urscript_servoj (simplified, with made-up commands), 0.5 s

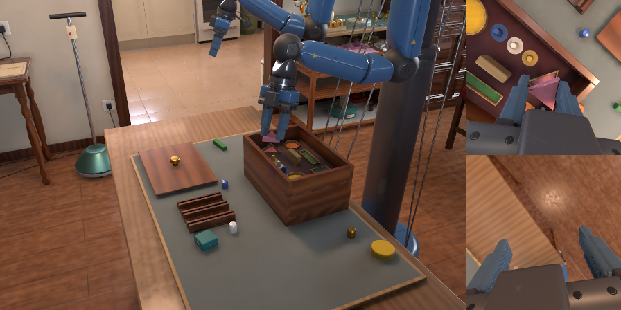R joints 18 2 121 0 -103 0, 471 -343 1022, 32 -11 -94, -31 -95 0, 94. L joints -3 -9 117 -11 -96 40, 422 239 941, 21 18 -96, 64 -77 0, 39. Torso joints 791. Base. Camera 726 1176 1436, -18 -85 -50, -98 21 -2
right: servoj([0.3137, 0.0295, 2.1045, -0.0012, -1.7905, -0.0037])
right: rq_move(0)
left: servoj([-0.0555, -0.1497, 2.0393, -0.1922, -1.6814, 0.7038])
left: rq_move(148)
set_torso([0.791])
set_base([0.000, 0.000, 0.0000])

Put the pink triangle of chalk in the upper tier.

left: servoj([-0.0508, -0.1571, 1.9471, -0.1806, -1.5907, 0.7190])
left: rq_move(162)
set_base([0.000, 0.000, -0.0002])
